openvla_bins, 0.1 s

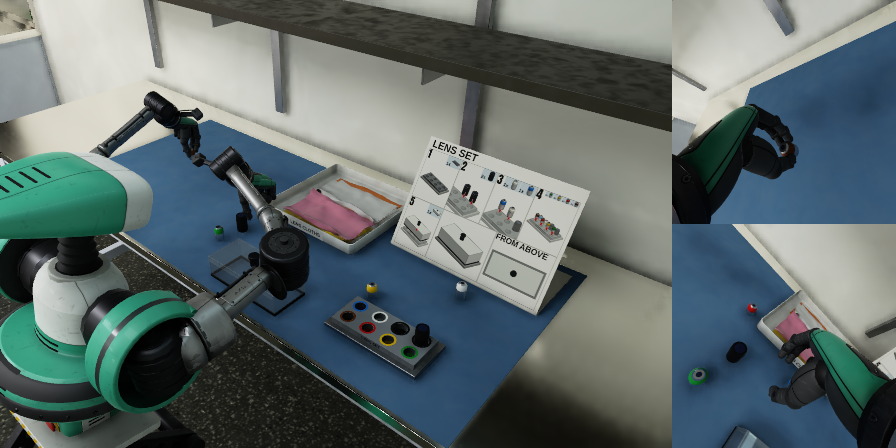R -208 -39 1505, 2 81 59, 47 -53 71, 45, tips 15 17 124, 24 77 125, 6 77 126, -10 40 66, -21 40 59. L -441 -225 1760, 1 81 59, -23 58 -78, 17, tips 15 -30 124, 23 -60 125, 6 -62 126, -10 -43 56, -22 -42 51. Base. Camera 906, 0 -83 -55

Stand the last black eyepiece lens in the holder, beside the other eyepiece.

124 127 132 128 125 126 119 128 128 128 128 128 128 128 128 128 128 128 128 128 128 128 128 128 128 128 128 128 5 128 128 128 128 128 128 128 128 128 128 128 128 128 128 128 128 128 128
